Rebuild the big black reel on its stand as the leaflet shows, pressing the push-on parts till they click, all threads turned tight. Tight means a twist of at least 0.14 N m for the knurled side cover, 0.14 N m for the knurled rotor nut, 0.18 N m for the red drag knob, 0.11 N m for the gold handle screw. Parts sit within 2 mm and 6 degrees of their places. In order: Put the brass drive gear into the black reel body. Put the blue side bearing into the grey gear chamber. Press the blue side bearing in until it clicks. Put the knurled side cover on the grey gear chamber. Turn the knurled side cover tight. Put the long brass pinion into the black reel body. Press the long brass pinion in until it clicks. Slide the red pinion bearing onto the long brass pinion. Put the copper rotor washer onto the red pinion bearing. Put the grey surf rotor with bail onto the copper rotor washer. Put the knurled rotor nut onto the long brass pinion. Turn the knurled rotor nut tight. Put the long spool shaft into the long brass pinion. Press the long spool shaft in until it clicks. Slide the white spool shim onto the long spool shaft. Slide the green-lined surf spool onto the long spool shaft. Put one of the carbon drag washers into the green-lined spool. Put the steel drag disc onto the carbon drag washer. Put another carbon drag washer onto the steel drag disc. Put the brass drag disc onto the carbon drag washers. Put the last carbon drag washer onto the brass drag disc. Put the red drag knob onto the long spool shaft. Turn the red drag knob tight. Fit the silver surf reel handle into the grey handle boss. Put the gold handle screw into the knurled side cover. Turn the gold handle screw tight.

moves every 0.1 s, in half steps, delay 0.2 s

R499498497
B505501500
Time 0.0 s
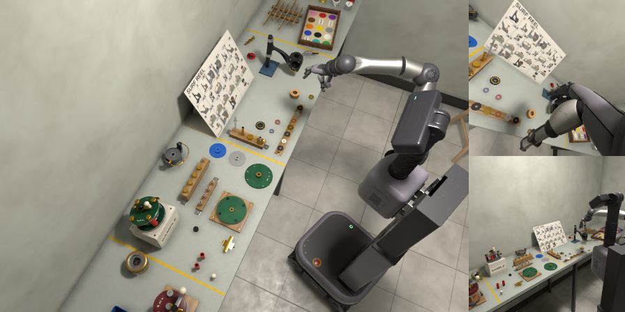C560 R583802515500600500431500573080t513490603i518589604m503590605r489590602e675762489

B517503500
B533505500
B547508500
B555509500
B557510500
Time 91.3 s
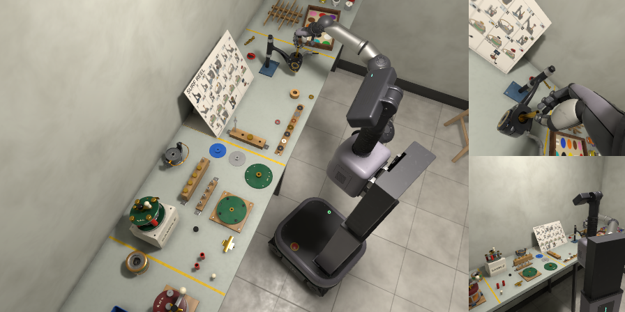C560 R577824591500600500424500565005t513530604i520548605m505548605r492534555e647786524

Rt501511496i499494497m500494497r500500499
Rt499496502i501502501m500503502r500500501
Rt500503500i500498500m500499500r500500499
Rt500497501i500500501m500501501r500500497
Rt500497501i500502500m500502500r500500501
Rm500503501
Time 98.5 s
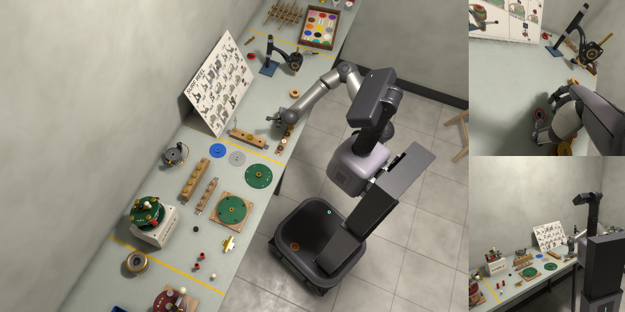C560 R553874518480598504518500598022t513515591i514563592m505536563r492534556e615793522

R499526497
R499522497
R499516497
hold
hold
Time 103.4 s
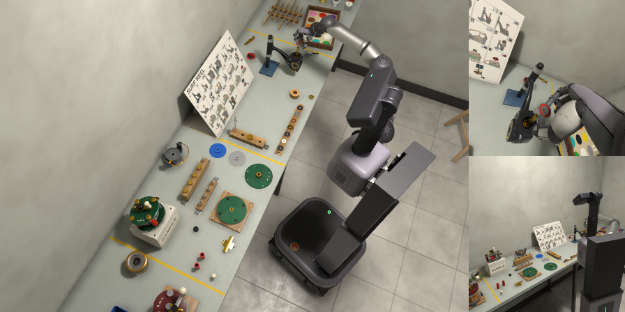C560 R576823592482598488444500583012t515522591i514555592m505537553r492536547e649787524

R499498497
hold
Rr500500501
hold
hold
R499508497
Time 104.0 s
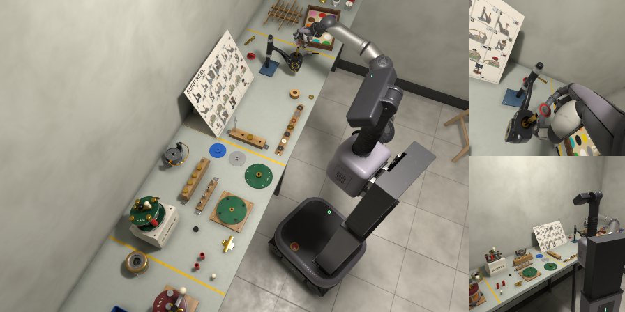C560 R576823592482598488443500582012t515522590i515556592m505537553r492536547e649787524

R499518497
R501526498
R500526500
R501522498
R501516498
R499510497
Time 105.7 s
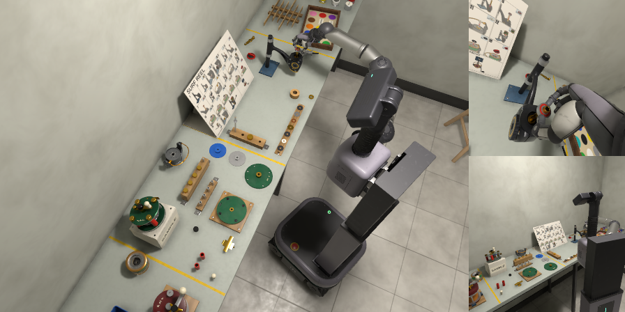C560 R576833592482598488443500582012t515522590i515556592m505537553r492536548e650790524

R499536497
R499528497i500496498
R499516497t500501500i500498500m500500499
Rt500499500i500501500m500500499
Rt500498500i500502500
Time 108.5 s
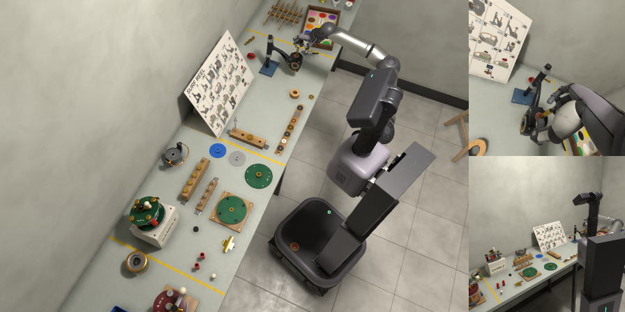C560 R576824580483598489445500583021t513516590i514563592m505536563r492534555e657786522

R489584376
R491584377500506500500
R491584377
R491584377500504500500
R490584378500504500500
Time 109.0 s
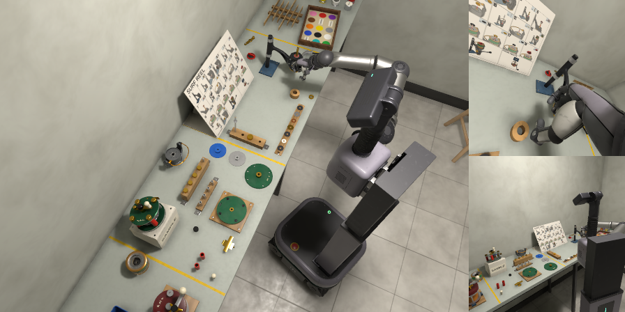C560 R574841556482598489448500585021t513516590i514563592m505536563r492534555e667791520

R490586378498506499500
R491584381
R491582385499504502500
R493572404499504502500
R494560432
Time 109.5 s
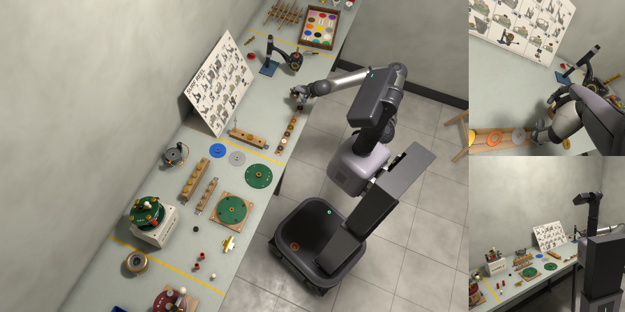C560 R573858532483598490451500587021t513516590i514563592m505536563r492534555e665794521

R496542460
R498524481
hold
hold
hold
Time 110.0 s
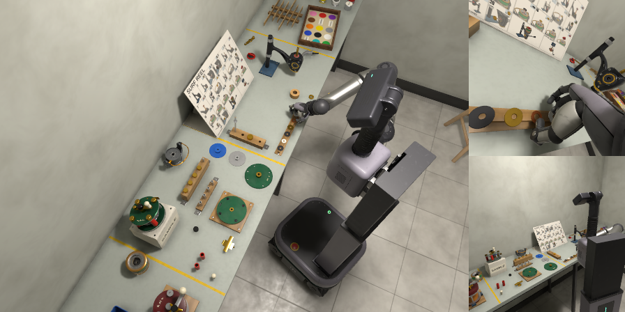C560 R572870519482598490452500588021t513516590i514563592m505536563r492534555e657796524

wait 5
R498500499
hold
hold
hold
R500510500
R500520500
R498530499
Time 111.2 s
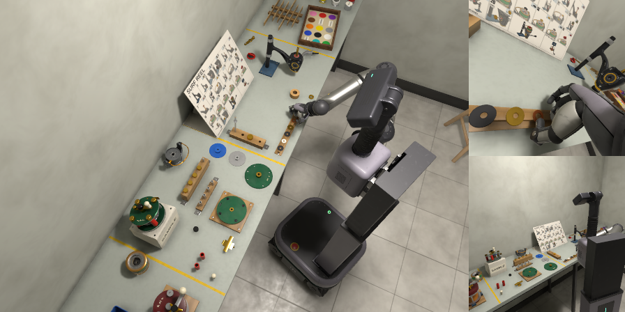C560 R572870519482598490452500588021t513516590i514563592m505536563r492534555e657796524

R498530499
R499522497
hold
hold
hold
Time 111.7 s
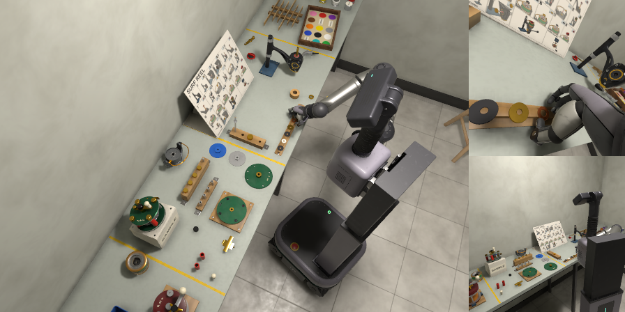C560 R572876519482598490452500588021t513516590i514563592m505536563r492534555e655798525

Rt501504500i500496500
Rt501505500i500495500
Ri501495500
Ri501495500
Ri500495500
Rt500501500i500495500
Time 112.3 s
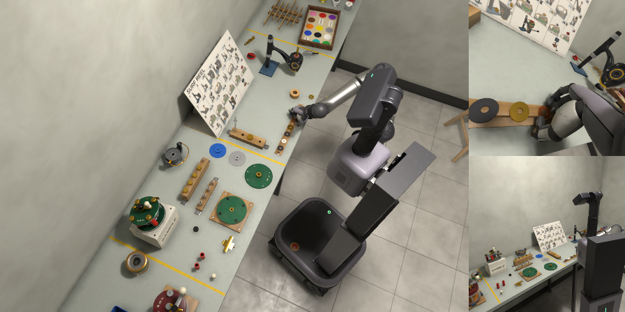C560 R572876519482598490452500588014t514520590i514559592m505536563r492534555e655799525

Rt500502500i500495500
Rt500503500i500495500
Rt500500499i500499499
Rt500503499i501497498m500500498r500500499
Rt500506497i501494496m500500497r500500497
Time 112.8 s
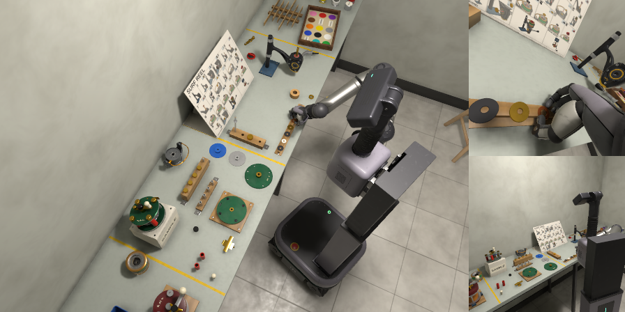C560 R572876519482598490452500588010t514522591i515553592m505536563r492534555e655799525

Ri501494497
Ri501493497m500500497
R498500499m500500497r500500498
Rr500500498
Rm500500497r500500498
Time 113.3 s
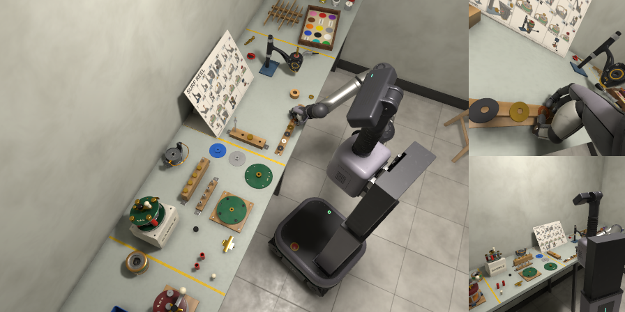C560 R572876519482598490452500588010t514523591i515554592m505536559r492534552e655799525

hold
Rm500500497r500500498
hold
R498490499
R498474499t500505498m500501498r500501498
R500454513500506500500
R503436538500516500500
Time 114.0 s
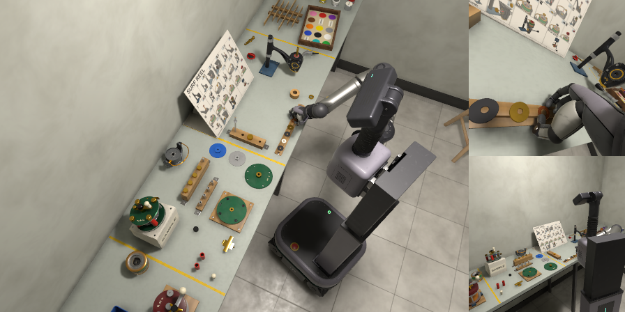C560 R572875519482598490452500588010t514523591i515554592m505537554r492534549e655798525

R504422567500526500500
R506414590500534500500r500501500
R507412602500538500500e522480489
R506410606500540500500
R508412607500540500500
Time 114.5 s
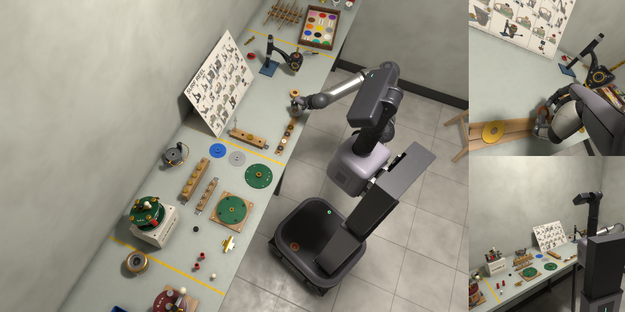C560 R572864528480598492463500593010t514523591i515554592m505537553r492535547e659794523

R506410608501540498500
R506410608501540498500
R506410608501542498500
R507412609502542501500
R507414609502542501500
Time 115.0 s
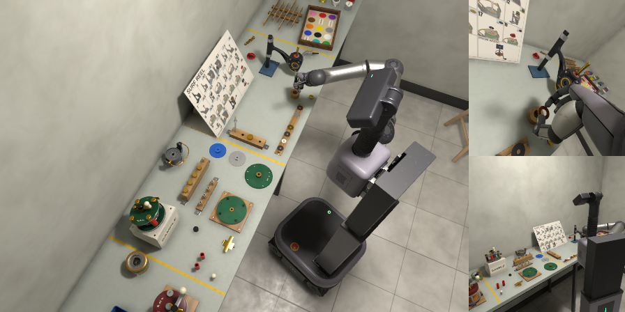C560 R573846550479598497489500599010t514523591i515554592m505537553r492536547e660789522

R508416612502542501500
R506420615500544500500e439476505
R506428615500544500500
R506438615500544500500
R507456598503538499500
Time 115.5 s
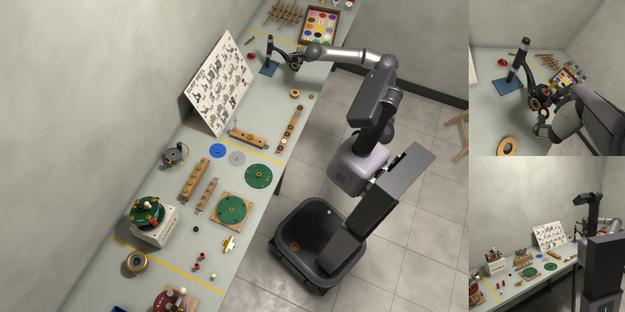C560 R575829573479598504519500598010t514523591i515554592m505537553r492536547e651782522

R504480572503528499500
R503496542503516499500
hold
hold
hold
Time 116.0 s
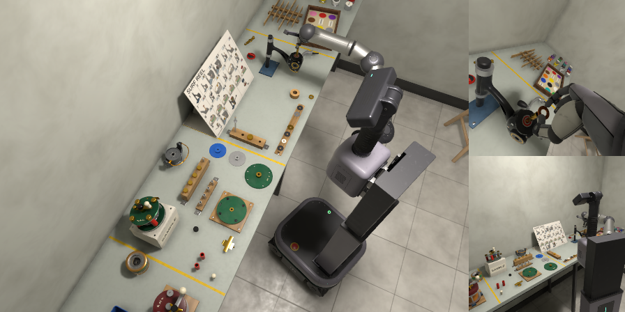C560 R576822592481598508542500591010t514523591i515554592m505537553r492536547e637781522

hold
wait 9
R500510496
R500520496
R502530496
R501532498
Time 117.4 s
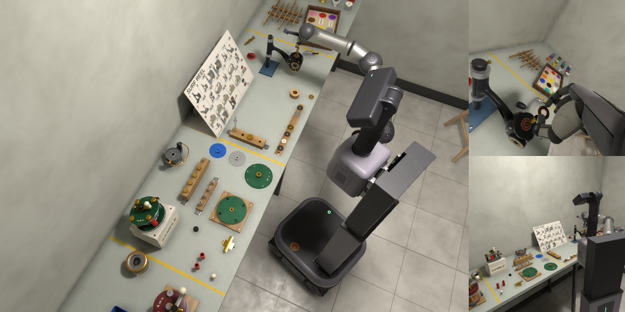C560 R576822593481598509542500591010t514523591i515554592m505537553r492536547e636781523

R501524498
R501516498
R501510498
R499508497
hold
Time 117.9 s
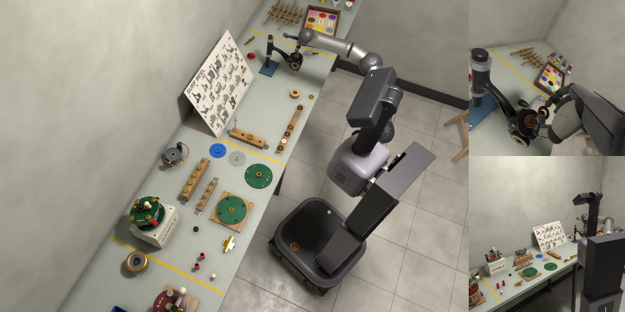C560 R576828592481598509542500591010t514523591i515554592m505537553r492536547e637783523

hold
hold
hold
R499508497
R499520497
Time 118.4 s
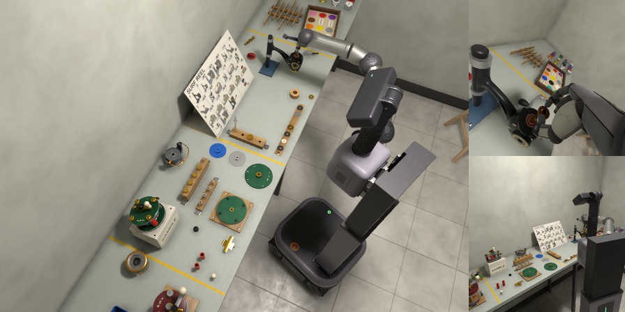C560 R576829592481598509542500591010t514523591i515554592m505537553r492536547e637783523

R501536498
R501544498e504522506
R501548498
R499546497
R499538497
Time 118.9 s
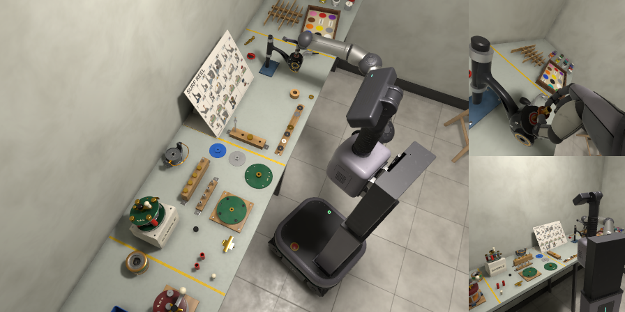C560 R576834592481598509542500591010t514523591i515554592m505537553r492536547e637785524

R499530497t500504498i501494498
Rt500501499i500498499
R499506497t500499500i500501500
Rt500497500i500502500
Rt499496500i499504500
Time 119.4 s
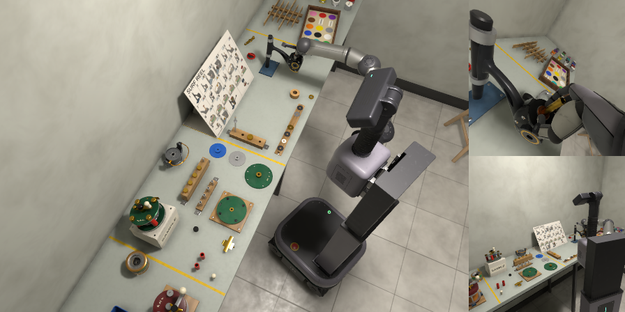C560 R576841592481598509543500591010t514522591i515554592m505537553r492536547e637788525

Rt499495500i499505500
Rt499494500i499508500m500499504r500499504
Ri499507500m500498506
Ri499506500m500498506r500499504
Rm500500505r500499504
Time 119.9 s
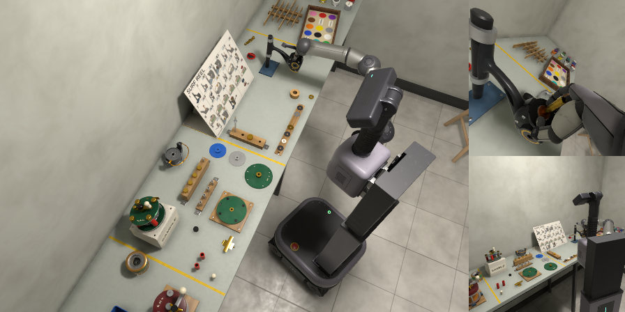C560 R576842592481598509542500591017t514518590i514558592m505537553r492536548e637788525

Rt500501500i500501500m500501505r500499505
Rt500502500i500497500m500501503r500499503
Rt500505499i501494499m500501499r500500499
Rt500506499i501493498m500500497
hold
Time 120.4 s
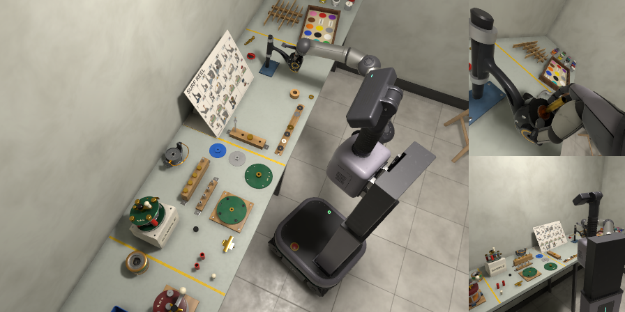C560 R576842592481598509542500591021t514516590i514563591m505536562r492534555e637788525

Rt500498500i499503501m500500502r500500502
Rt500496501
R501492498
R501480498
R499460497
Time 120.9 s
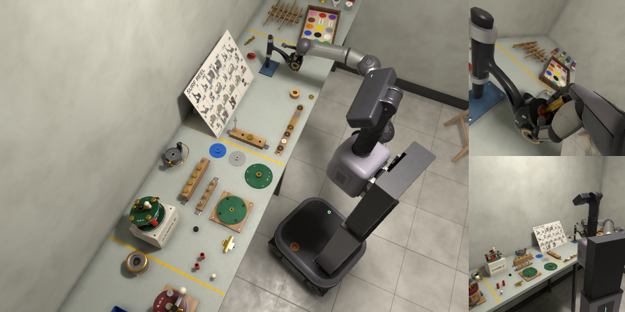C560 R576842592481598509542500591016t514519590i514560591m505536561r492534555e637788525

R499438497t500501500
R499422497t500501500
R499416497
R499422497e496480494
R499438497
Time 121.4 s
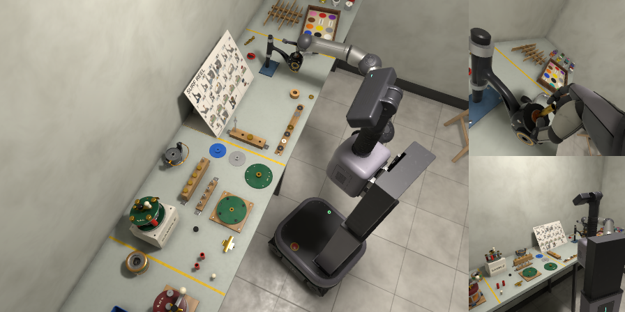C560 R576834592481598509542500591019t513517590i514561591m505537562r492534555e637785524

R499458497
R501476498
hold
hold
hold
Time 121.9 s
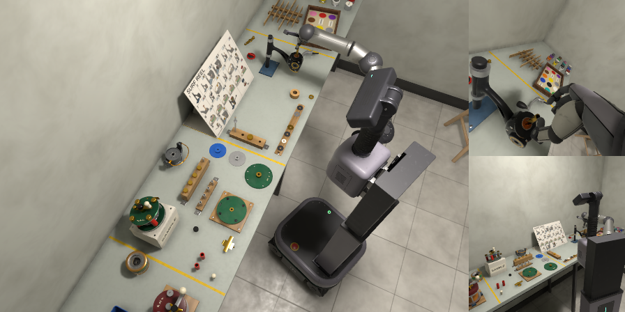C560 R576822592481598509542500591018t513518590i514561591m505537562r492534555e637782523

hold
B500502504
B499507515
B497514530
B495522546
B493528559
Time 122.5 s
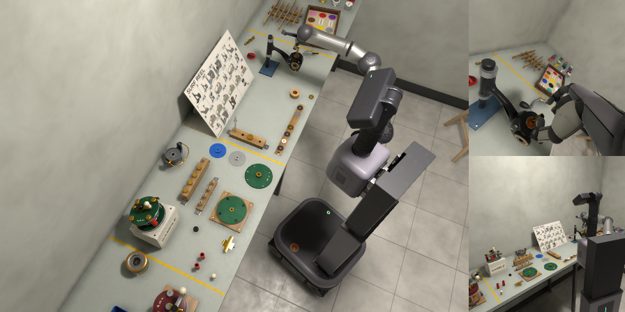C560 R571823590481598508540500592018t513518590i514561591m505537562r492534555e635782522

B492532569
B491534574
B491534575
B492533572
B493530564
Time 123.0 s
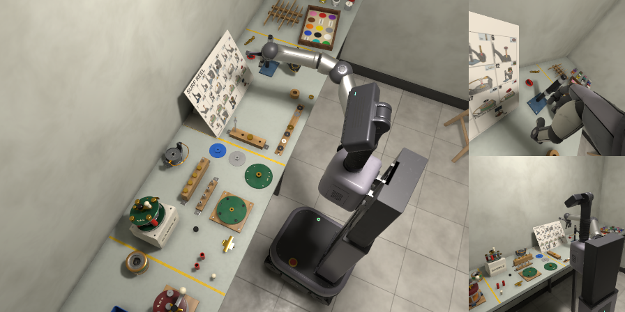C560 R525822560480598504518500598018t513518590i514561591m505537562r492534555e605781510

B494525553
B496518539
B498510523
B500504511
B501506513
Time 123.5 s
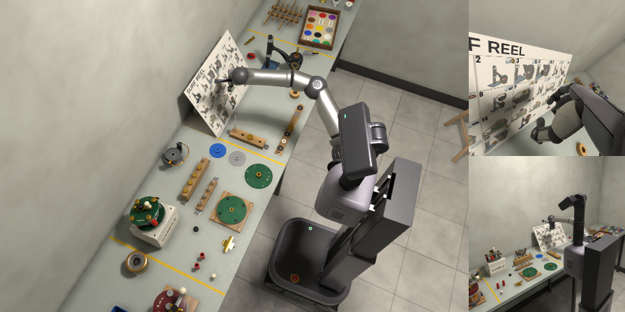C560 R492822526480598500499500600018t513518590i514561591m505537562r492534555e577782490

B503513527
B505521545
B506528559
B507533568
B507535573
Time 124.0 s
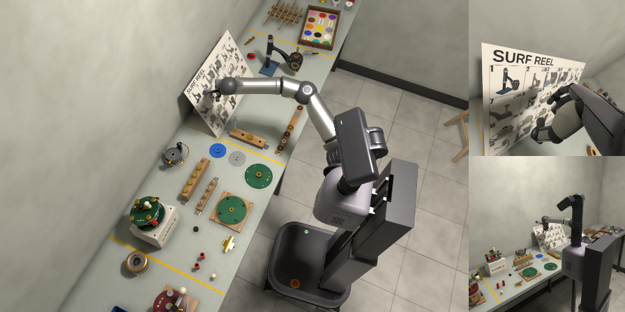C560 R477822510479598498489500599018t513518590i514561591m505537562r492534555e567781484

B507535574
B507533571
B506530564
B505525553
B504518539
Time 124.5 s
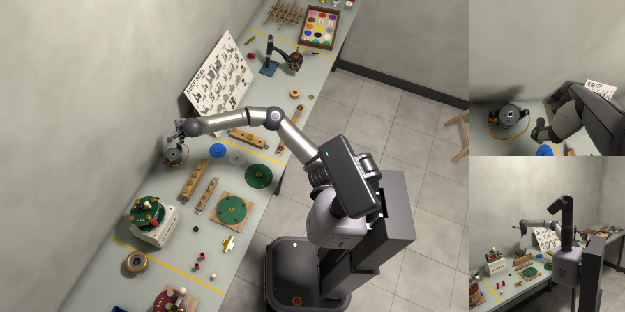C560 R442822457481598493465500594018t513518590i514561591m505537562r492534555e536781455

B503510523
hold
hold
hold
hold
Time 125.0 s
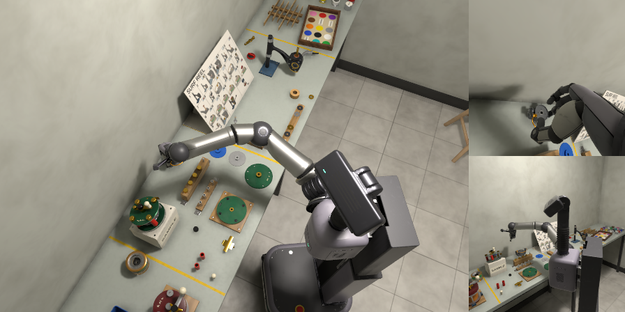C560 R432822435482598491456500590018t513518590i514561591m505537562r492534555e524781438

hold
R502498496
Rt500499503i500503504m500500503
Rt501492510i501511511m499502516
Rt502483514i502521513m499518535
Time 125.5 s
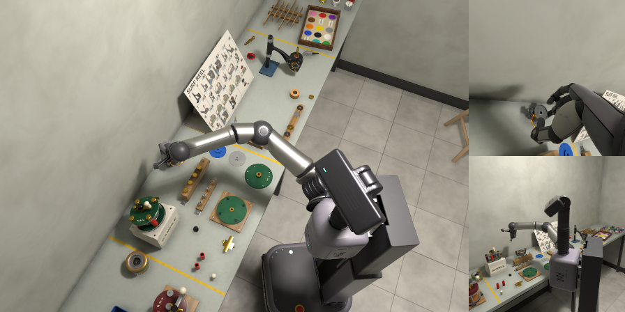C560 R432822435482598491456500590019t513518591i514562592m505537563r492534555e525782439

Rt500476510i503523508m499540539
Rt500480503i504513502m501550526
Rt498489499i505506499m501538509
Rt499495499i504503500m501518501
Rm500507499
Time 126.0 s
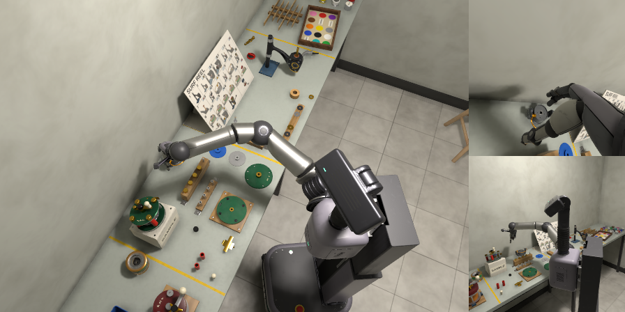C560 R432822435481598491456500590076t514493604i517586605m505578606r492534555e525782439

Rt499498500
R502498501t499503501i500497501m500498500
R502508510501494498500t500507502i500499500m500498500
R502522523504488497500t500503501i500498500m500498500
R502548546505478494500t500503501m500499500
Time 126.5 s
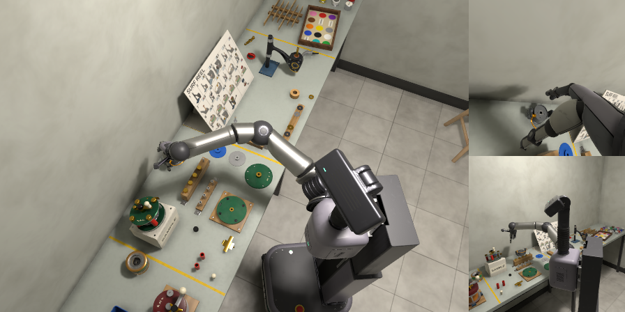C560 R432822435481598491456500590080t513491604i520587605m505588605r492534555e525782439

R502568566509468491500t500506501i500498500m500496500r500500499
R501586581510460489500t500499500i500505499m500498500r500500501
R503594591511456488500
R504598594511454488500r500500501
R504600594513452488500i500503499
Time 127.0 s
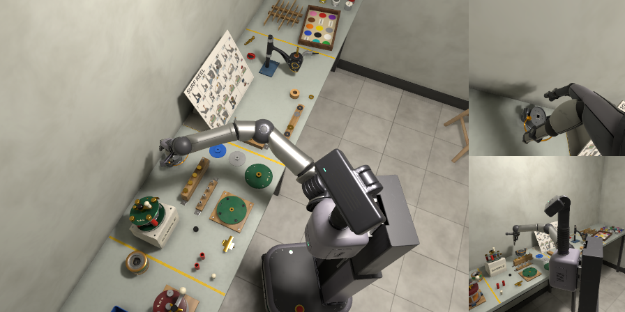C560 R432834447489599493440499580074t513496605i520582606m505585605r492534555e527786443

R503598591513454488500
R503592587512458490500
R502576566508468493500
R502560544506478496500
R501536521
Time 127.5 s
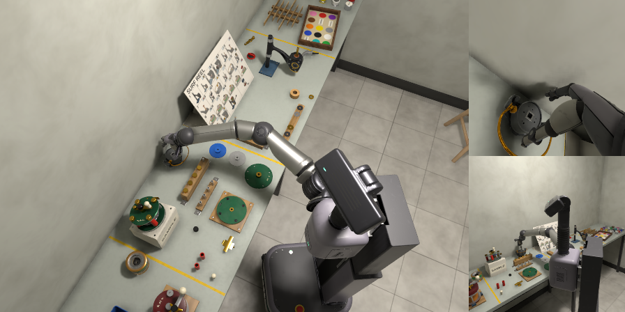C560 R433854465499600498418500557079t513493604i520585606m505585605r492534556e527796448

R501518507503494499500
hold
hold
hold
hold
